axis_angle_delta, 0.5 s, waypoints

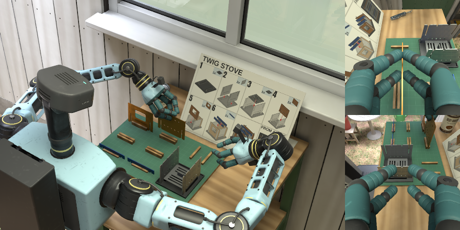R 424 -310 202, 0 82 -58, 100 0 0, 15, tips 19 -15 131, 19 16 131, -19 16 131, -19 -16 131. L 528 -58 168, 2 -82 -58, -100 0 -3, 0, tips 19 6 130, 19 -7 130, -19 -7 131, -19 7 131. Base. Camera -690 -845 1415, 64 41 -65, 56 -83 2

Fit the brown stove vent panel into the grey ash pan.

right position: 0.0 0.0 0.0; rotation: 0.12 -0.98 -0.16 0.1; gripper: 1.4; thumb: 0.0 -0.1 0.1; index: 0.0 0.0 0.0; middle: 0.0 0.0 0.0; ring: 0.0 0.0 0.0
left position: -6.1 -9.3 4.9; rotation: 0.00 1.00 0.00 1.3; gripper: 0.0; thumb: 0.0 -0.2 -0.1; index: 0.0 0.3 -0.1; middle: 0.0 0.4 -0.2; ring: 0.0 -0.4 -0.2
base: 0.0 0.0 0.0
